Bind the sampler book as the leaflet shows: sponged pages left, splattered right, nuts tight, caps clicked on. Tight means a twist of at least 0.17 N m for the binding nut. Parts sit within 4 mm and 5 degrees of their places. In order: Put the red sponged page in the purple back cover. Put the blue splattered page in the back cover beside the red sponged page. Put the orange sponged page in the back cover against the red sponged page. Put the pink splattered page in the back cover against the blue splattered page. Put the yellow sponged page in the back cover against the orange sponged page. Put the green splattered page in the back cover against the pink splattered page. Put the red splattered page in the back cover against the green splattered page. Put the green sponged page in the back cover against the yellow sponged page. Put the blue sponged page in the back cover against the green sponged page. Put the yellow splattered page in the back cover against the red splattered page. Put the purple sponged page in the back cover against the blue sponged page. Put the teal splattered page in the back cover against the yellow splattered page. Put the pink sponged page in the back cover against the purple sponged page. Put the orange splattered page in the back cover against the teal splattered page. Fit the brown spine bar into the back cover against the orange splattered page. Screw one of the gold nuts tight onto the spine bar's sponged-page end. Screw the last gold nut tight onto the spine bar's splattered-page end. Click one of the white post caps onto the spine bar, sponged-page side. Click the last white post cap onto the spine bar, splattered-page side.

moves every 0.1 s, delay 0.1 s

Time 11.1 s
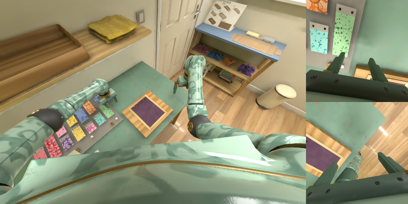C559 R548636351499600500599500511110e546602281 L423669345500600500570500572065e407585281

R500515500e500516501 Le489511499
R500517500e501518501 Le488512499
R500519500e501520501 Le488514499
R500520499e501522500 Le488514499
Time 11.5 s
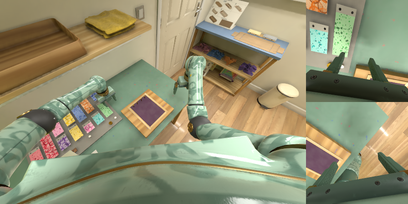C559 R548636350499600500599500512110e546602281 L423662344500600500570500572065e402583279

R500520499e500522500 Le489514500
R500520500e500522501 L500499499e489514500
R500519500e501522501 Le490514501
R501518500e502521501 L500500500e491513502
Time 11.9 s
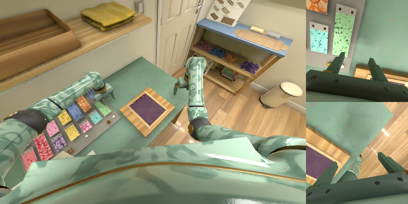C559 R548637348499600500599501511110e547602279 L423652343500600501570500572065e397579277

R501516499e501519501 Le492511502
R500514499e501516501 Le493510502
R500512500e501513501 Le495508501
R500509500e500510501 L500501499e497506501
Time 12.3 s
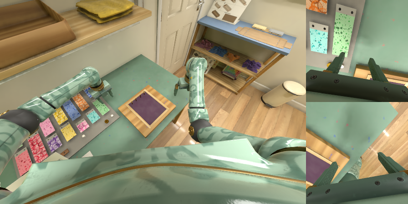C559 R548636347500600500599500512110e547603278 L424644341500600501570500572065e393577276

R500506499e500507500 Le498504501
hold
hold
hold
R500500500
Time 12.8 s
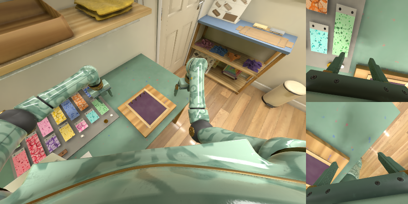C559 R548636346500600500599500511110e548604277 L424642341500600500570500572065e392576276

hold
hold
Le498495502
Le495488505
L500499500e494484507
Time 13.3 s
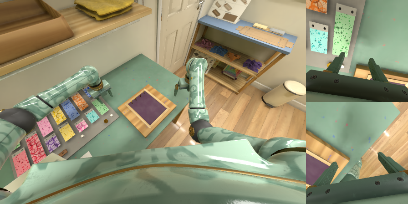C559 R548636346500600500599500512110e547604277 L424643341500600500570500572065e392576276

Le494484507
Le496487505
hold
hold
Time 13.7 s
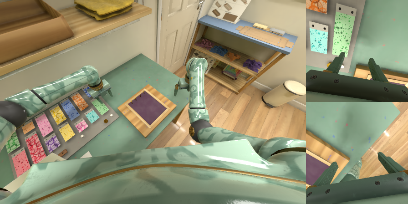C559 R548636346500600500599500511110e548604277 L424642341500600500570500572065e390569279

hold
hold
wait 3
Re503505502 Le498502501
hold
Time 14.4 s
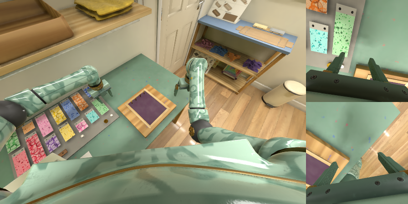C559 R548636346499600500599501511110e547604277 L424642341500600500570500572065e390569279

R500499500e506507503 L500499500e497503501
Re507507503 Le497503501
Re508508503
Re500506503
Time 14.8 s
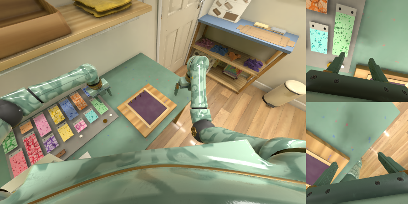C559 R548633345500600500599500512110e550604277 L424639340500600500570500572065e388567278

Re484503502
Re477501501
R500500499e481500501
Re488501501
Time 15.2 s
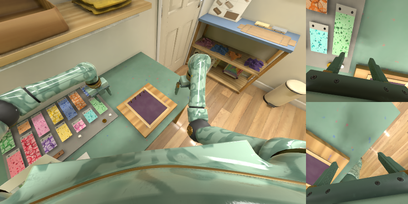C559 R549630345499600500599501512110e545603278 L424637339500600500570500572065e387566278

hold
hold
L500500499
hold
hold
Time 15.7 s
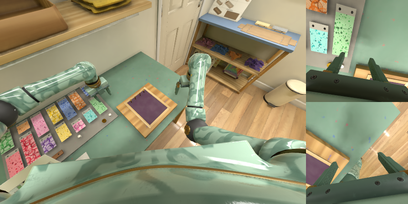C559 R549629344499600500599501512110e542602278 L424636339500600500570500572065e387566278

R506502499e499500500
R513504499e500500499
R523508499e505501500
R534512499
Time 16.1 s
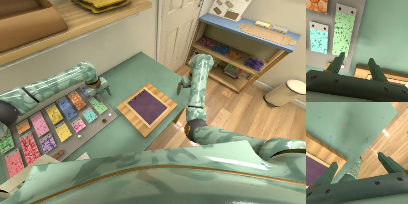C559 R553631344499600500599501512110e542602278 L424636339500600500570500572065e387566278

R543516499
R547518498
R547519498
R547521498
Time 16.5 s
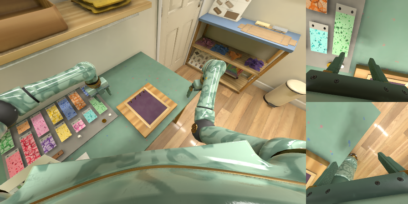C559 R571638344499600500599501512110e550604278 L424636339500600500570500572065e387566278

R546523498
R545524498e521499503 L500500500
R541523499e520498503
R535520499e517497504
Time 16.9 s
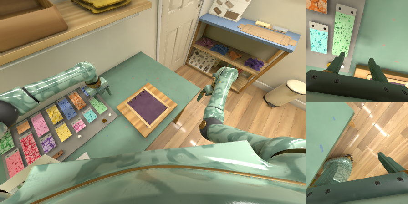C559 R591649343499600500599501512110e559604279 L424636339500600500570500572065e387566278

R525514499
R515509499
R506504500
hold
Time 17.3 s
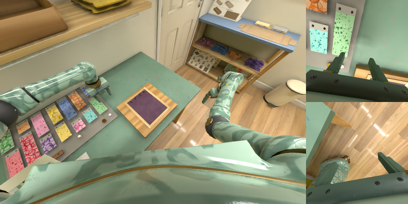C559 R600655343499600500599501512110e564602281 L424636339500600500570500572065e387566278

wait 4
R500499499
R501499499
hold
hold
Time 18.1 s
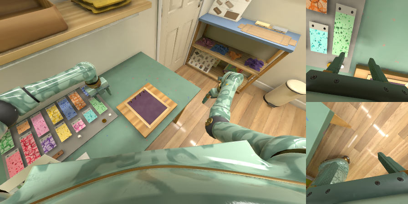C559 R601655343499600500599500511110e564602281 L424636339500600500570500572065e387566278

hold
L500499499
R500499499e501504500 Le498502500
Re501509500 L500499500e497504501
R500499500e502514500 L500499500e495506502
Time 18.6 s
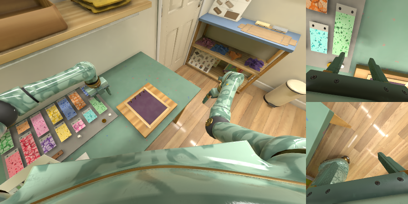C559 R601654343500600500599500511110e565602281 L424635339500600500570500572065e387565277

Re504516500 Le494507502
Re505519500 Le494509502
Re506520500 Le493510503
Re508521501 Le493510503
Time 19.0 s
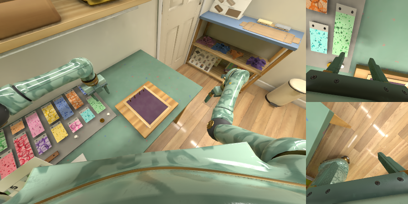C559 R601647341500600500599500511110e566602278 L424628337500600500570500572065e385561276

Re510521501 Le493510503
Re512520500 Le494510503
Re514519500 Le495510504
R500500500e515516499 Le495509503
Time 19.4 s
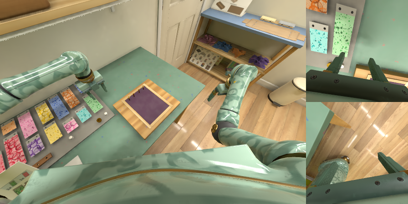C559 R602638338500600500599500511110e571603275 L424619333500600500570500572065e382557274

Re514513499 L500500500e496507503
R500500499e511509499 L501501500e498505502
R500501499e508505499 Le499504501
hold
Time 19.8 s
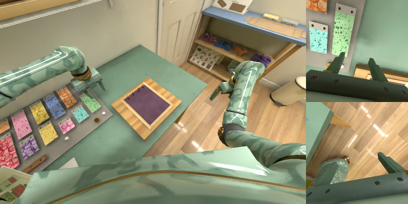C559 R602633336500600500599500512110e577603273 L425614331500600500570500572065e380555273

hold
L499500499
L495500496
L488500492
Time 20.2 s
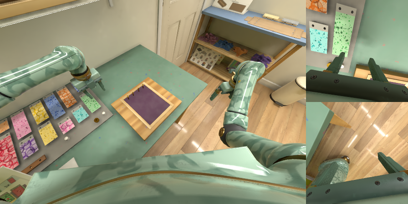C559 R602633336500600500599500511110e577604273 L424614331500600500570500572065e380555273

L478501486500499499500
L468502479
L461502474
L457502472499500500500
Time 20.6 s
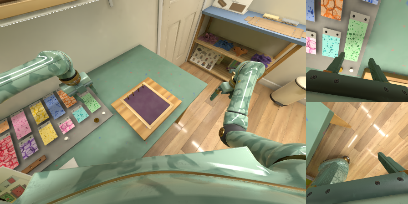C559 R602633336499600500599501511110e577604273 L413614324501600501569499572065e374554265

L455502471
L456502471
L455502471
L456502472
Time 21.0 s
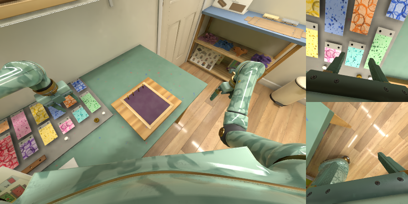C559 R602633336499600500599501511110e577604273 L394616312501600500569500572065e365550248

L455502471
L456502471
L456502471
L456502472
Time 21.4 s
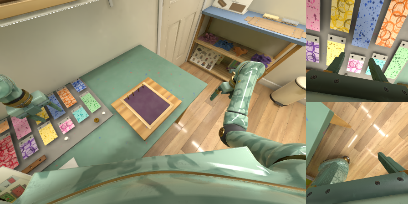C559 R602633336499600500599501511110e577604273 L374617299501600500569500572065e361543232

L455502471
L455502471
L456501472
L456501471
